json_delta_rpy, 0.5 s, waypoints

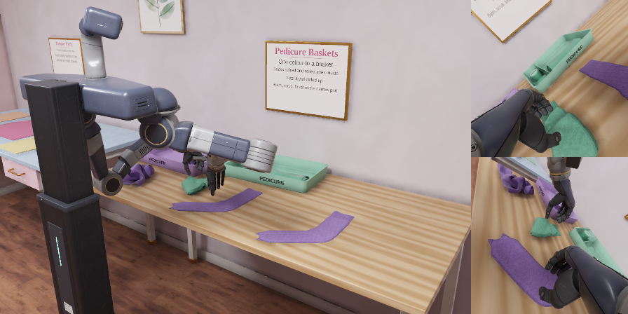R 427 -100 87, 0 1 -100, 71 70 1, 35, tips 15 22 124, 21 72 125, 4 71 125, -12 71 121, -28 74 109. L 538 96 96, 7 -7 -100, -97 24 -8, 42, tips 15 -18 124, 21 -75 125, 4 -75 125, -13 -76 122, -28 -78 109. Base. Camera -740 -1130 751, 75 58 -32, 61 -79 -2

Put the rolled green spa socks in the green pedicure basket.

{"right": {"position": {"x": 0.1, "y": -0.1, "z": 0.0}, "thumb": {"thumb_x": 0.0, "thumb_y": 0.1, "thumb_z": 0.0}, "index": {"index_x": 0.5, "index_y": 0.9, "index_z": -0.4}, "middle": {"middle_x": 0.0, "middle_y": 0.8, "middle_z": -0.2}, "ring": {"ring_x": 0.0, "ring_y": 0.1, "ring_z": 0.0}, "little": {"little_x": 0.1, "little_y": 0.1, "little_z": 0.0}}, "left": {"position": {"x": -32.6, "y": 6.5, "z": 0.0}, "rotation": {"roll": -2.7, "pitch": -13.2, "yaw": -5.1}, "thumb": {"thumb_x": 0.1, "thumb_y": 0.2, "thumb_z": 0.0}, "index": {"index_x": 0.0, "index_y": -1.0, "index_z": 0.0}, "middle": {"middle_x": 0.0, "middle_y": -1.0, "middle_z": 0.0}, "ring": {"ring_x": 0.0, "ring_y": -1.0, "ring_z": 0.0}, "little": {"little_x": 0.0, "little_y": -1.1, "little_z": 0.0}}}
